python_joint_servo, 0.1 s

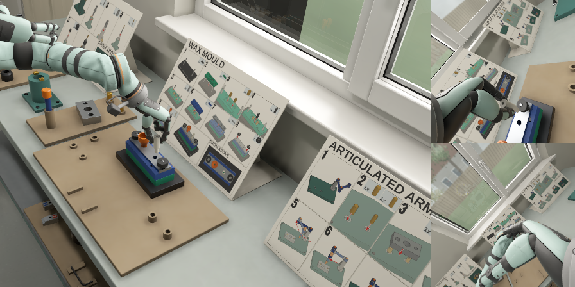R joints 126 52 -65 132 -140 80 -13, 352 100 502, 20 96 -17, 88 -26 -40, 81, tips 13 -10 103, 18 89 104, 3 90 105. L joints 65 50 -49 94 74 -84 68, 603 170 156, 0 -1 -100, -98 18 0, 4, tips 13 -27 105, 13 -50 106, 5 -37 55. Torso joints 241. Camera 419 -736 827, 28 76 -59, 95 -29 9
right.servo_j([2.204, 0.899, -1.142, 2.300, -2.449, 1.393, -0.228])
right.gripper.move(0.081)
right.move_thumb(0.013, -0.010, 0.103)
right.move_index(0.018, 0.089, 0.104)
right.move_middle(0.003, 0.090, 0.105)
left.servo_j([1.138, 0.878, -0.854, 1.644, 1.294, -1.460, 1.181])
left.gripper.move(0.004)
left.move_thumb(0.013, -0.027, 0.105)
left.move_index(0.013, -0.050, 0.106)
left.move_middle(0.005, -0.037, 0.055)
torso.move(0.241)

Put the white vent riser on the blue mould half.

left.servo_j([1.087, 0.899, -0.851, 1.629, 1.250, -1.412, 1.163])
left.gripper.move(0.000)
left.move_thumb(0.014, -0.034, 0.103)
left.move_index(0.014, -0.043, 0.104)
